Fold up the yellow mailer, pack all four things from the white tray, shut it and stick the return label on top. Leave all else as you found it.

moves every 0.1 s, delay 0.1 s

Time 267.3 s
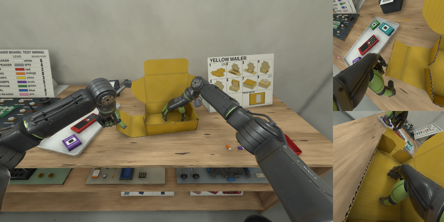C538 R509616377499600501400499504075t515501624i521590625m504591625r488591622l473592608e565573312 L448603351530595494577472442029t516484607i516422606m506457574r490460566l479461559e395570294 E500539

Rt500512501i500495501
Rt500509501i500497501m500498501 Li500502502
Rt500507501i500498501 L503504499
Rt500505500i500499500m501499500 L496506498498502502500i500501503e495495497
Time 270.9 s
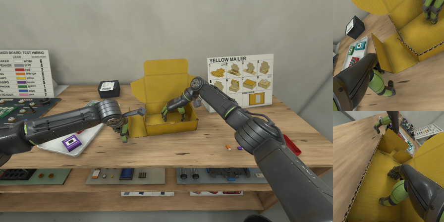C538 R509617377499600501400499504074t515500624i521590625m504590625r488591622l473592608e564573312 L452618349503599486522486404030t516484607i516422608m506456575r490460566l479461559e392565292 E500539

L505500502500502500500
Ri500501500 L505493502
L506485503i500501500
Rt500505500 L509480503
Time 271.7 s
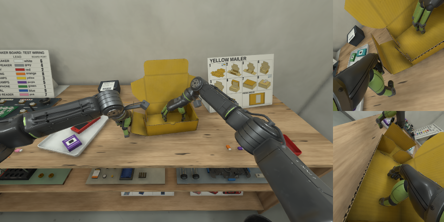C538 R509617377499600501400499504075t515500624i521589625m504590625r488591622l473592608e564573312 L458608349502599486517486402030t516484607i516421608m506456574r490460566l479461559e395562295 E500539

Rt500504501 L527486505
L519492503i500501501
L508499502
Rm500501501
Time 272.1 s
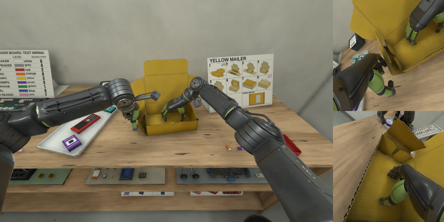C538 R508617377499600501400499504074t515500624i521589625m504590625r488591622l473592608e564573312 L466601351502599486516486402029t516484607i516422607m506456574r490460566l479461559e401559300 E500539

Li500500502
hold
L501502501
L492501500
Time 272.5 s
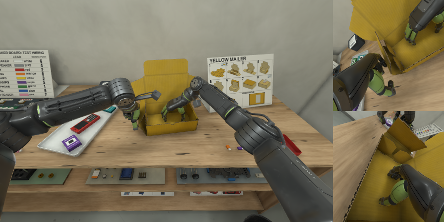C538 R508617377499600501400499504074t515500624i521589625m504590625r488591622l473592608e564573312 L467601351502599486516486402029t516484607i516423608m506456574r490460566l479461559e402559300 E500539

L481499499500501501500
L478498500502505500500
L480499501505509500500i500500499
L483500502508512500500
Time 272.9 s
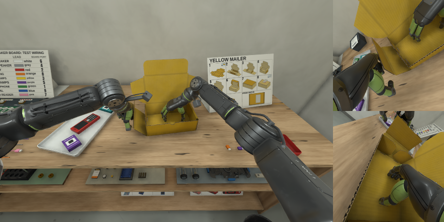C538 R508617377499600501400499504074t515500624i521589625m504590624r488591622l473592608e564573312 L459600350502599489511489401029t516484607i516423609m506456574r490460566l479461559e396559296 E500539

L485499504510514499500
L485499504510514499500
L485499504510514499500
L485499504510515499500
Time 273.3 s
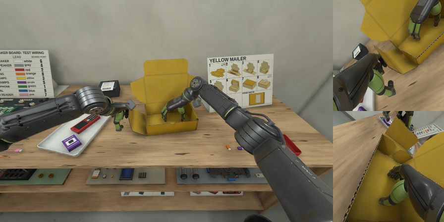C538 R508617377499600501400499504074t515500624i521589625m504590624r488591622l473592608e564573312 L452600352501600503490503401029t516484607i516423608m506456574r490460566l479461559e386561287 E500539

L486500505510514499500
L491500504506509499500
hold
hold
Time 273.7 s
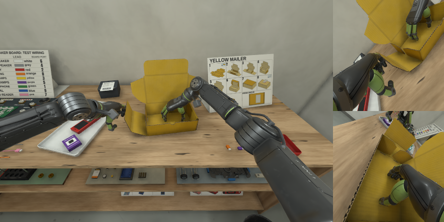C538 R509617377499600501400499504074t515500624i521589625m504590625r488591622l473592608e564573312 L446600353504599514474515405029t516484607i516423608m506456574r490460566l479461559e379562277 E500539

hold
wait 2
L501501502
L502502503e500497501
L502502504
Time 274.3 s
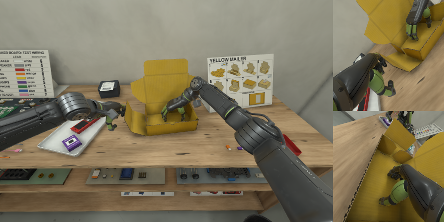C538 R509617377499600501400499504074t515500624i521589625m504590624r488591622l473592608e564572312 L447600354504599514474515405029t516484607i516423608m506456574r490460566l479461559e379562277 E500539

L501501503
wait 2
Lt500500501i500499502m500500501
Lt502504508i500493510m500499512r500501505l500500501
Lt502514515i502483516m498488533r499499524l501502514
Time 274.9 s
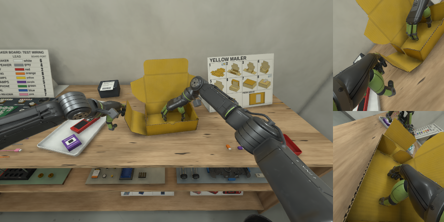C538 R509616377499600501400499504074t515500624i521589625m504590624r488591622l473592608e564572312 L447599354504599514474515405030t516484608i516422609m506457575r490460567l479461559e379561277 E500539

Lt498523515i502475513m498459547r497473550l499490538
Lt499523508i505481506m498446538r496442549l493459547
Lt499514501i503494501m500455517r498441530l491438529
Lt500506499i503498500m500476502r500458506l494448506
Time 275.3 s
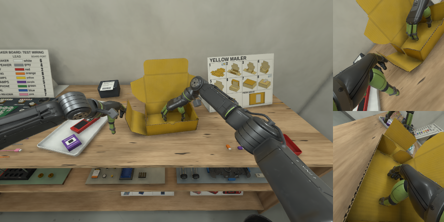C538 R509616377499600501400499504074t515500624i521589625m504590624r488591622l473592608e564572312 L447599354504599514474515405090t516509624i519395624m504413626r487423622l476439606e379561277 E500539

Lt499502499m500487499r501483498l499472494
Lr500492498l501489495
Lr500496499l500495497
Li501499500
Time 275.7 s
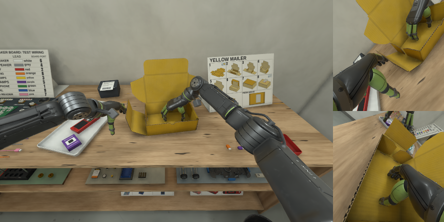C538 R509616377499600501400499504074t515500624i521589625m504590624r488591622l473592608e564572312 L447599354504599514474515405096t515512623i521394624m504394625r487394622l472398604e379561277 E500539

hold
L501501502501501501500t500490501i500508501m500506500r500506500l500506503
L497502504504507502500t500483501i500512501m500512500r500512500l500511505
L493504506508513502500t500484501i500512500m500512500r500512500l500511504
L491505508510516502500t500486500i500507499m500512500r500511500l500511502
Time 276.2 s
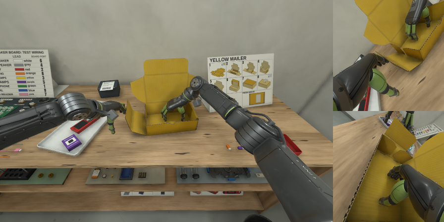C538 R508616377499600501400499504074t515500624i521589625m504590624r488591622l473592608e564572312 L446600355504599517469517406087t515503624i521402627m504400625r487399622l473405607e378561276 E500539

L491505508510516503500t500487500i500509499m500512500r500512500l500506501
L492505508510516503500t500494500i500512500m500512500r500512500l500505500
L494506509510516502500t500495500i500512500m500511500r500511500l500505500
L501506511510516502500t500497500i500505500m500505500r500505500
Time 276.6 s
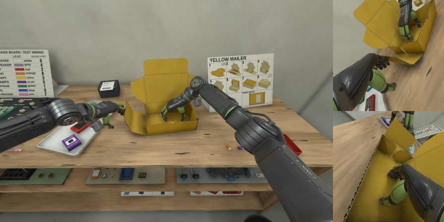C538 R509616377499600501400499504074t514500624i520589625m503590624r488591622l473592608e564572312 L442602359506594532444530423055t515487624i521417625m504417625r488416622l473417609e374563269 E500539

L509506514510516501500t500500501i500501500m500499500r500504500
L517504515509516500500t500492500i500504500m500501500
L521501516509515499500t501483497i500509499m500505499
L527493514508514497500t502477495i500512498m500507499
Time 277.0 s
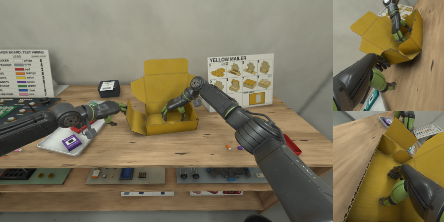C538 R509616377499600501400499504074t514500624i520589625m503590624r488591622l473592608e564572312 L445603364513590542429539441050t515485625i521421625m504419625r488421622l473420609e376564271 E500539

L531487513507514495500t500505500i500497500m500501500
L533489511506514495500i500492501
L533495510507513495500i500488502
L531499511508511498500i501491501
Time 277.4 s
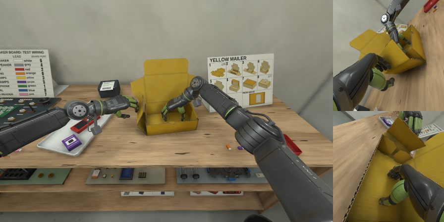C538 R509616377499600501400499504074t514500624i520589625m503590624r488591622l473592608e564572312 L460598370531582548421550464041t515480624i521425625m504423625r488422622l473420609e383571281 E500539

L528501512509510501500e518513518
L525503512510507505500i501496500e515507515
L521506512511503508500e513502513
L515508510509500512500i500499500e508490511
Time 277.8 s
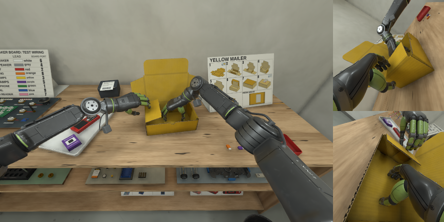C538 R509616377499600501400499504074t515500624i521589625m504590624r488591622l473592608e564572312 L471598374535576554417552481048t515484624i521419625m504422625r488422622l473420609e388575286 E500539

L509508507507498515500i500502500e505475512
L506508505506498517500i500503500e505470512
L504507504505498518500i500504500e507476511
L503508504505497519500i500504500e509487510
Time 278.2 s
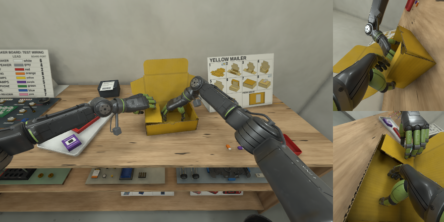C538 R508616377499600501400499504075t514500624i520589625m503590624r488591622l473592608e564572312 L475600377519575564408536485048t515484624i521418625m504422625r488422622l473420609e391566292 E500539

L503507505505498519500i500504500e510495509
L502506505506498518500i500504500e510501508
L501508506508498516500e508503506
L501514507512499512500
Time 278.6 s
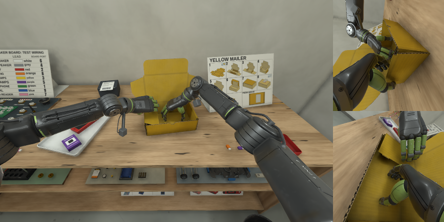C538 R508616377499600501400499504075t515500624i521589625m504590624r488591622l473592608e564572312 L475603378496571570402510484047t515484624i521422625m504422625r488422622l473420609e395563296 E500539

L501517507514499507500
L499512505509499503500
hold
hold
